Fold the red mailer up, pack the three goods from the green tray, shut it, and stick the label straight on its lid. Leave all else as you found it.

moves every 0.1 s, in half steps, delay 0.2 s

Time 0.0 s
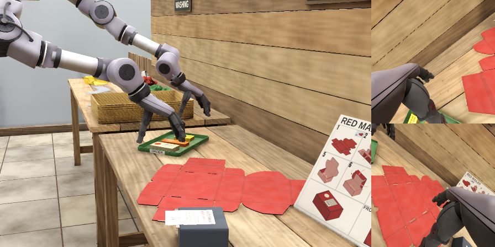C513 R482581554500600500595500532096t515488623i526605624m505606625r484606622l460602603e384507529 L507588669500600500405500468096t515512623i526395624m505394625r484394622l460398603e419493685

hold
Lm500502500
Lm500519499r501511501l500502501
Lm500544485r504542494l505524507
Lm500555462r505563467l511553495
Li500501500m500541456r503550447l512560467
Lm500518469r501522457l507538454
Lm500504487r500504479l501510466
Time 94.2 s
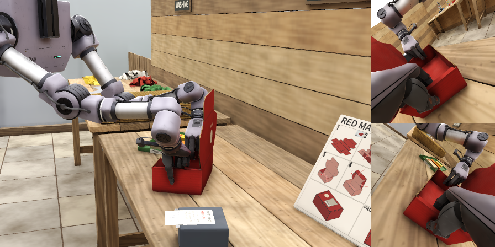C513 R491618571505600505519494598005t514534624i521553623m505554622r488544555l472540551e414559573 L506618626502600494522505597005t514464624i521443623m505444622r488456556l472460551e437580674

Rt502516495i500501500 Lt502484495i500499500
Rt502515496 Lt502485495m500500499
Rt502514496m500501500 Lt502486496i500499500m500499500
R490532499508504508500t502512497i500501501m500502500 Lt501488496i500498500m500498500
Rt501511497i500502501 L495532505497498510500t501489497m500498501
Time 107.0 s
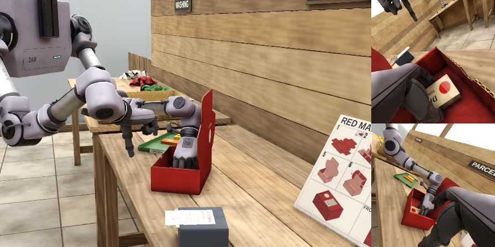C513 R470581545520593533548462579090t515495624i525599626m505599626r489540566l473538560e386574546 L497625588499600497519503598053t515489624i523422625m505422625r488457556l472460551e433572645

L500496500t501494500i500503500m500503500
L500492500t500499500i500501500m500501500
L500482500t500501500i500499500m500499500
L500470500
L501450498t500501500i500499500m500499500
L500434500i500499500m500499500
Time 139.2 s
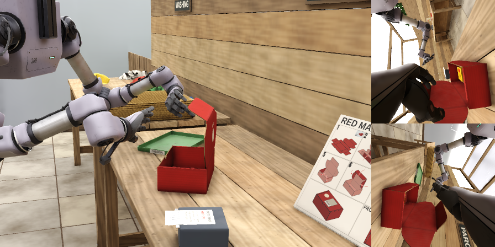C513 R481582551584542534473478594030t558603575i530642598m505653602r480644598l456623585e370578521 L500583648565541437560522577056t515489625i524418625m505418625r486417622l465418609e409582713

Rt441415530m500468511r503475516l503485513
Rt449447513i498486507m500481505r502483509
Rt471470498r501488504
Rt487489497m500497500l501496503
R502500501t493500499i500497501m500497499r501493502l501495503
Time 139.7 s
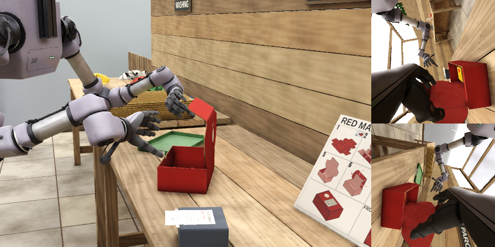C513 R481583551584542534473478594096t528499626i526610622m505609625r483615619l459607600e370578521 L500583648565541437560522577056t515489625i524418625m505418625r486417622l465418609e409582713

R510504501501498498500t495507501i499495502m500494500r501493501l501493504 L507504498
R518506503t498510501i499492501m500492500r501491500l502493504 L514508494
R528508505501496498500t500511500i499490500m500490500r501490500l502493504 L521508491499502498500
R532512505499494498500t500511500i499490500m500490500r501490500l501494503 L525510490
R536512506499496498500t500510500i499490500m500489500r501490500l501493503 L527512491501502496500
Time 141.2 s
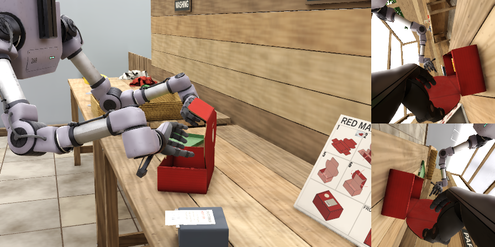C513 R501589554583537543462480590049t516517624i524580626m505582625r486583622l464583610e396577535 L515589642565537434564520574056t515489625i524418625m505418625r486417622l465418609e422580699

R542504505 L538504483
R536502514498500499500 L529502477
R525500523 L514500471
R511502528500506500500 L500502469502496501500
R502502530500512500500 L493502471500488500500
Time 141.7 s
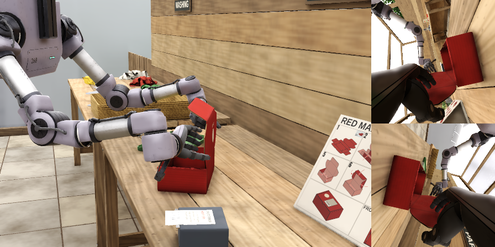C513 R512592557582536545460481589056t515512624i524582626m505582625r486583622l465582610e409571539 L524592637565536433565519573056t515489625i524418625m505418625r486417622l465418609e430576692

R496502524500522500500 L489500480500476500500
R491500516500532500500 L487502488500468500500
R486500515501536502500 L482502489499466502500
R484500514503536503500 L480500490499464504500t501496500
R485500517503534505500t501504500 L480498488498466506500t501495500
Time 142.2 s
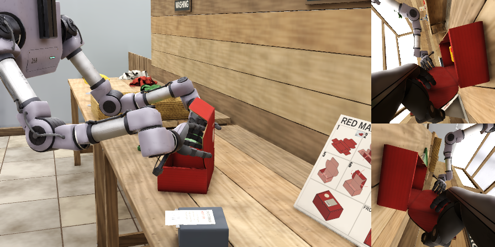C513 R514592562587536534471481594058t515510624i524582626m505582625r486582622l465583610e402578546 L524592632573536442555519581058t515491624i524418625m505418625r486417622l465418609e423582687

R483498518504528509500t501503500i500499500r500499500 L479498486497472510500t501493500i500503500m500501500r500503500l500502500
R482498522508518510500t501508500i500497500m500499500r500496500l501497500 L475498485497482512500t501485500i499507500m500503500r501506500l501505500
R481498524508508510500t501513500i500494500m500497500r501494500l501495500 L474498482497492512500t502478498i499510499m500505499
R485500523506502510500t502517499i500494499m500496499 L478500482499496512500t501498500i500497500m500499500r500498500l499497500
R490500520504500509500t501501500i500503500m500501500r500504500l499503500 L485500486499498510500
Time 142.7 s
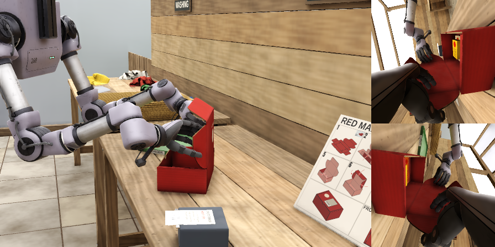C513 R509592566591542508501477597059t514507624i524581626m505582625r486581622l465582610e390587557 L519592630584542465528523593056t514491624i523421625m505419625r486420622l465420609e408589677

R495500511503500505500 L492500492498500506500t500510501l499496500
Rt500494501
Rt500497501r500501500 Lt501502500r500499500
Lt501500500
Rt501501500 Lt501499500
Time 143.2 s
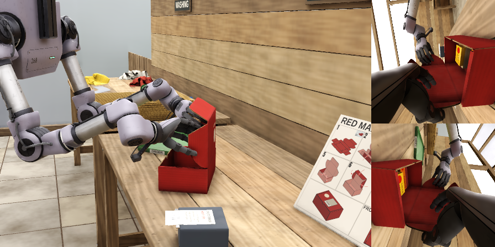C513 R506592569588547509504474597057t515510624i524582626m505582625r486582622l465582610e388589560 L515592627581547466525526593058t514491625i524418625m505418625r486418622l464417609e406590674

Rt501503500 Lt501497500
Rt501504500 L501500498
Rt501504500 L501500496t501496500
Rt501505500 Lt501496500
Lt500495500
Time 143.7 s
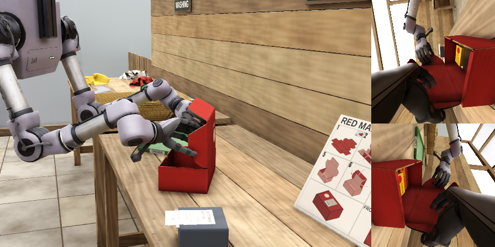C513 R506592569588547509504475597058t515509625i524582626m505582625r486582622l464583610e388589560 L515592627581547466525526593059t515492624i524418625m505418625r486418622l464417609e406590673

hold
Rt501504500 Lt500495500
Rt500501500i500498500m500498500r500498500 Lt500498500i500502500m500501500r500502500l500501500
R501500502499500502500t500499500i500495500m500495500r500495500l501497500 L499500498t501500500i500505500m500505500r500505500l501504500
Lt500501500l501504500
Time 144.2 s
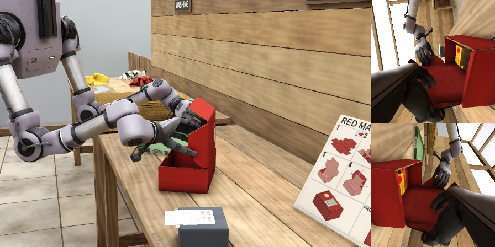C513 R506592569588547509504475597056t515511624i524582626m505582625r486582622l464583610e388589560 L515592627581547466525525593057t515489624i524418625m505418625r486418622l464417609e406590673

R499500504i500495500m500495500r500495500 L499500498502500501500i500505500m500505500r500505500l501504500
R499500504499500502500i499495500m500495500r500495500l501497500 L499500498t500499500i500505500m500505500r500505500l501504500
R499500504t500501500i499495500m500495500r500495500 L499500498501500502500i500505500m500505500r500505500l501504500
R499500504499502502500i499494500m500495500r500495500l501497500 L499500498i500505500m500504500r500505500l501504500
R499500504498502501500i499494500m500495500r500495500l501497500 L499500498502500501500i500505500m500504500r500505500l501504500
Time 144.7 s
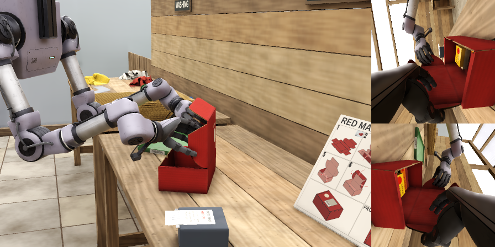C513 R506592570587548509504475597052t515508624i523574626m505574625r487575622l465578610e389589561 L515592626581548466525525594051t515492624i523426625m505425625r487425622l466423609e406590672

R499500504498500501500i499494500m500495500r500495500 L497500497502500501500i500505500m500504500r500505500l501504500
R499498502499500502500i499494500m500495500r500495500l501497500 L497498497501498502500i500505500m500504500r500505500l501504500
R499498502499500502500i499494500m500495500r500495500 L499498498501498502500i500505500m500504500r500505500l501505500
R499500504i499494500m500495500r500495500l501497500 L499500498i500505500m500504500r500505500l501505500
R499500504499500502500i499494500m500495500r500495500l501497500 L499500498502500501500i500505500m500504500r500505500l501505500
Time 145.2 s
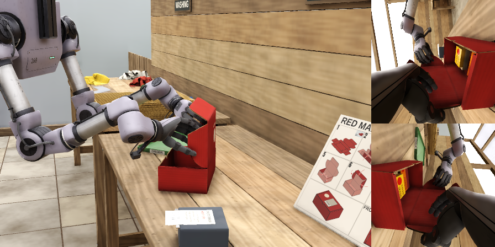C513 R506592570587550508505476597044t514507624i522565626m505567625r487567622l466574610e389589563 L514592626581549467524524594044t515492624i522433625m505432625r487433622l467430609e405590671

R499500504i499494499m500495500r500495500l501497500 L497500495504500501500i500505500m500504500r500505500l501505500
R499498504498500501500i499493499m500495500r500495500l501496500 Li499505500m500504500r500506500l501505500
R499498504497502503500i499494500m500495500r500495500l501495499 L499500498501500502500i499505500m500504500r500506500l501505500
R499500504m500495500r500495500l501494499 L498500499501500502500i499506500m500505500r501506500l501506500
R499500504499500502500i500496500m500495500r500495500l501494500 L499500498i499506500m500505500r501506500l501506500
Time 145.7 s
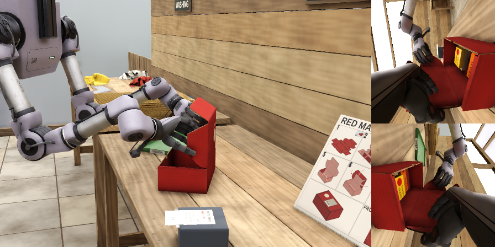C513 R506592571586551507505478597036t515507624i521556625m505560625r488560622l467570610e389589564 L514592625580550468524522595038t515492624i522440626m505437625r488440622l469437610e405589669

R499500502t500502500m500495500r500494500 L497500495502500501500i499506499m500505500r500505500l501506500
R499500504498500501500t500507500m500500499r501494500l501496500 Lm500505500l501506500
Rt501512500i500497499m500500499r501494500l501494500 L499498498501498502500i500502500m500505500
R499498504499500502500t501516499i500496498m500500499l502491500 L499498498501498502500m500505500
R499500504t501516498i500495497m500498499l502490500 L497500495501500502500t501488500i500501500m500499500r500503500l501503500
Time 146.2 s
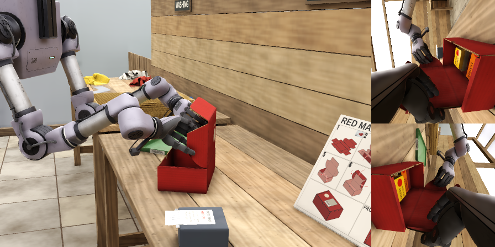C513 R505592572585552506506479598028t515509624i521551625m505553625r489551622l469561609e390589565 L513592624580552469523521595030t515492624i521449625m505445625r489449622l471447610e405589668

R498502508499496502500i500496498l502492500 L494502492501506502500t501484499i500503498m500499499
R494506513501490502500t500513498i499494498m500494499r500499500l501494500 L492506492499512502500t501480498i500505497m500500498
R491512512503482497500 L487512494495518496500i500504498
R485518510503478488500t500509499m500495500 L481518495492522490500t501486498i499506499m500505499r500502500l500502500
R479526507503478482500i500499500m500497500 L478526498492522483500
